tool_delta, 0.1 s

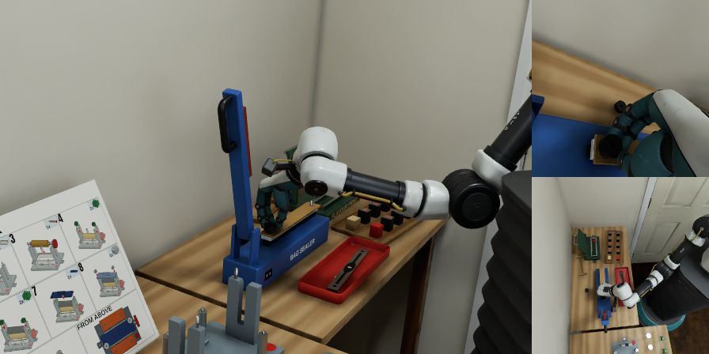R 58 643 1466, 1 100 1, -60 0 80, 3, tips 3 41 120, 24 63 126, 6 55 123, -10 43 56, -22 42 51. Base. Camera 748, 2 34 94, 100 -7 0

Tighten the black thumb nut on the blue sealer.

R506497499500501500498t512499501i499494498m500501501r500500500l500500500 B500500500
